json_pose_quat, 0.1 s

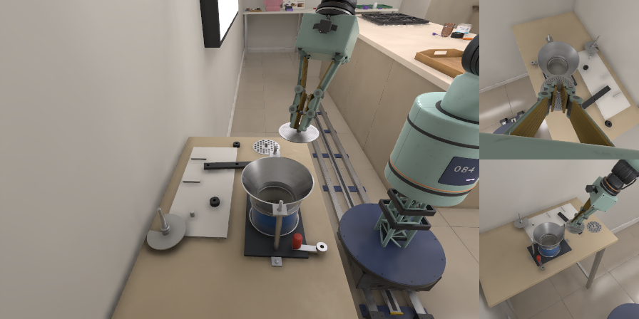R 252 -600 230, 42 -26 -87, -52 -86 1, 11. Camera 810 -715 527, -80 -6 -60, -6 100 -2
{"arm": {"position": [0.252, -0.600, 0.230], "rotation": [0.072, 0.932, -0.259, 0.245], "gripper": 0.011}}

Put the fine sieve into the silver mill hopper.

{"arm": {"position": [0.297, -0.621, 0.249], "rotation": [0.076, 0.926, -0.270, 0.252], "gripper": 0.000}}
